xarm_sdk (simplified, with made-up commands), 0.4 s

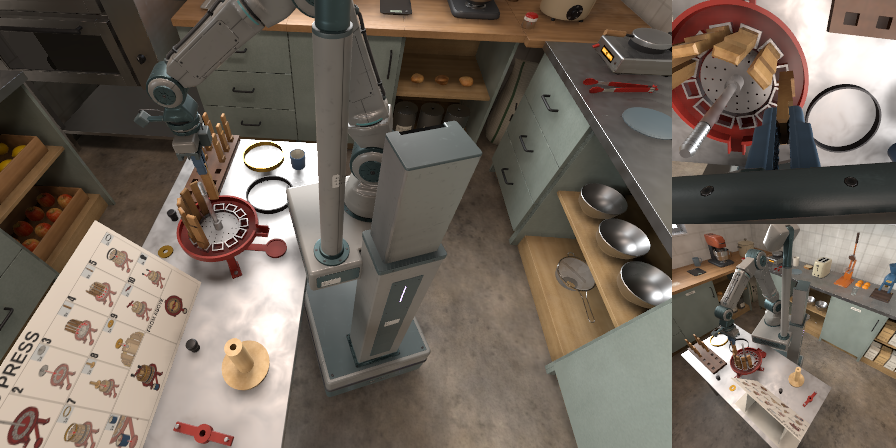R 180 416 247, 1 1 -100, 99 -17 0, 8. Base. Camera -516 276 840, 58 -18 -80, -28 -96 1
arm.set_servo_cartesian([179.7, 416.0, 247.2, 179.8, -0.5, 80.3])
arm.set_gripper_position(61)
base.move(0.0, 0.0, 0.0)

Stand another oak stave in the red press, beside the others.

arm.set_servo_cartesian([171.5, 414.8, 232.3, 180.2, -0.1, 84.3])
arm.set_gripper_position(0)
